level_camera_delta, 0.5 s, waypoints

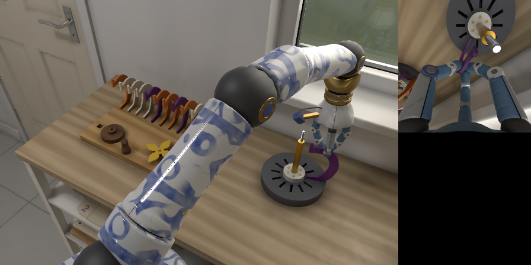R 310 664 653, 4 100 -7, 31 5 95, 7, tips 0 -14 146, 7 7 145, -8 7 145. Base. Camera 816, -1 68 73, 100 2 0

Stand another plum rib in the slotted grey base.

R496463502500497500518t500494500i510503501m490504502 B500500500
